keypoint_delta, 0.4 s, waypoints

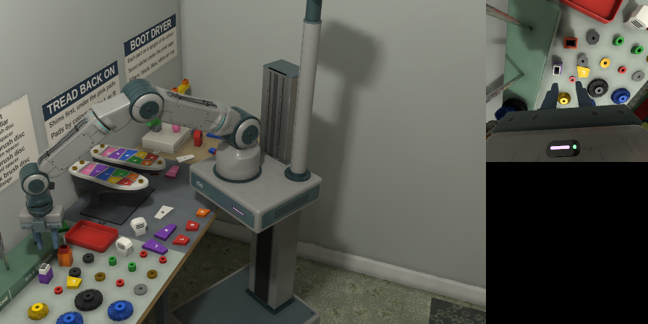R -530 1027 1201, 1 100 0, 100 -1 9, 34. Base. Camera 1174, 2 52 85, 100 -3 0

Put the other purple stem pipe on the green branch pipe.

R467553509502501510501501485 B500500500
